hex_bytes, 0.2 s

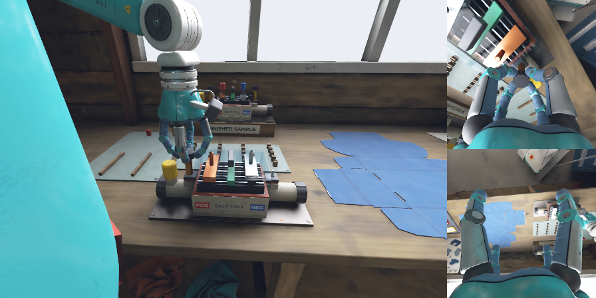R 253 -152 139, 0 100 0, -61 0 79, 126, tips 0 -73 123, 72 0 123, 0 72 123, -72 0 123. L -73 180 321, 0 100 0, -3 0 -100, 22, tips 0 18 123, 18 0 122, 0 -18 123, -18 0 123. Base. Head 53 28. Camera 298, 0 47 88, 100 0 0

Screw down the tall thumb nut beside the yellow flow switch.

8008008008008008000008008008008008008008008008008008008007FD7FD8008107F8D96F02800800800800800800800800800800800800800800800800800
